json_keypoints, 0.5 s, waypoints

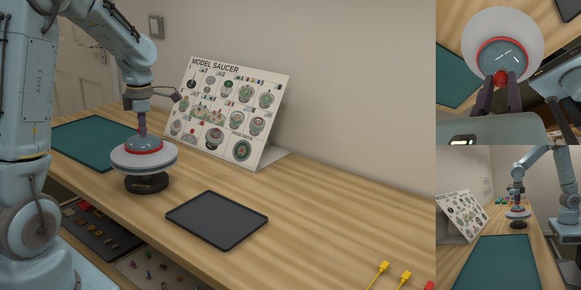R 438 127 171, 0 0 -100, -52 -85 0, 24. Base. Camera -133 -666 552, 67 62 -41, 68 -74 0
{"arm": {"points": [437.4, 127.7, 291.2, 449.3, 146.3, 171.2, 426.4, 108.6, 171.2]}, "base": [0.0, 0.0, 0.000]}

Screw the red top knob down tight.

{"arm": {"points": [431.6, 137.5, 288.1, 441.9, 137.3, 168.1, 421.9, 136.9, 168.0]}}
